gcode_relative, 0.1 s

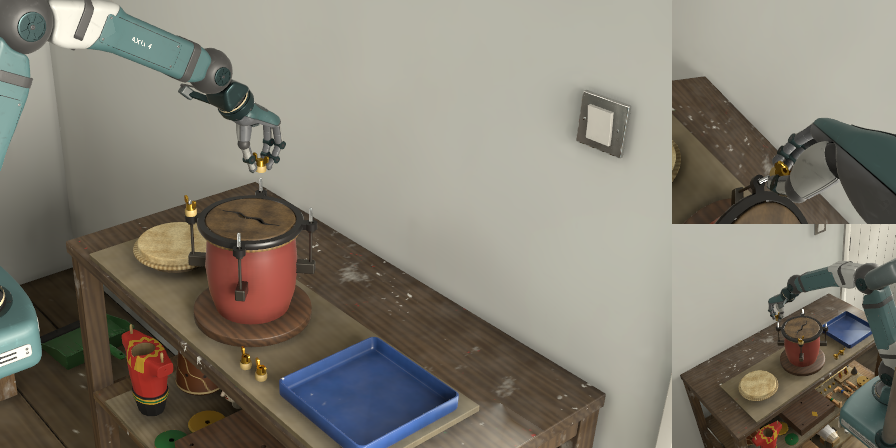R 639 56 274, 0 0 -100, 100 7 0, 14, tips 15 33 124, 24 61 125, 7 62 126. Base. Camera -290 -1314 1029, 56 68 -47, 78 -62 2

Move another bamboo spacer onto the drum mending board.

G91 G1 X-4.3 Y2.5 Z1.4 A0.0 B0.0 C0.3 S0.0
